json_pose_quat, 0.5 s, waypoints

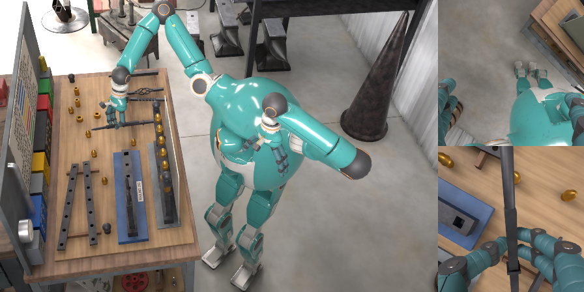R 301 -487 982, 25 0 -97, -14 -99 -3, 5, tips 0 -10 144, 12 12 146, -12 12 146. L 276 207 1275, 0 0 -100, 0 -100 0, 126, tips 0 75 145, 12 -74 147, -12 -74 147. Base. Camera 1212 689 2446, -55 -39 -73, -63 78 6
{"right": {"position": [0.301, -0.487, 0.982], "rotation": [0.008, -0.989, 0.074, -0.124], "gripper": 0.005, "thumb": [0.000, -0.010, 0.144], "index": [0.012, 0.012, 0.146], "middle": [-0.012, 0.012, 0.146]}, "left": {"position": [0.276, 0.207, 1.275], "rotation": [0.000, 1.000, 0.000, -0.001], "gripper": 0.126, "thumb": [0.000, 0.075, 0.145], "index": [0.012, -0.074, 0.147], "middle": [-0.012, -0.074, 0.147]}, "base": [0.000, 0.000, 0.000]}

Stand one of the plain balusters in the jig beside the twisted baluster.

{"right": {"position": [0.416, -0.404, 1.051], "rotation": [0.030, -0.928, -0.076, -0.364], "gripper": 0.000, "thumb": [0.000, 0.029, 0.114], "index": [0.012, -0.022, 0.125], "middle": [-0.012, -0.022, 0.125]}, "left": {"position": [0.276, 0.208, 1.275]}}
